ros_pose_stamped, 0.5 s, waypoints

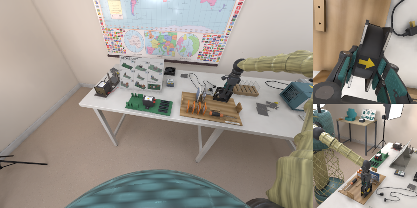R 853 -622 112, 1 0 -100, 92 -38 1, 37. Camera 131 -6 732, 70 -4 -72, -5 -100 0
pose: {position: {x: 0.8532, y: -0.6223, z: 0.1120}, orientation: {x: 0.831, y: 0.556, z: 0.002, w: 0.003}}
gripper: {position: 0.0366}

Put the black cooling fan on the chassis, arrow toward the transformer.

pose: {position: {x: 0.8536, y: -0.6094, z: 0.2205}, orientation: {x: 0.839, y: 0.544, z: 0.002, w: 0.001}}
gripper: {position: 0.0283}
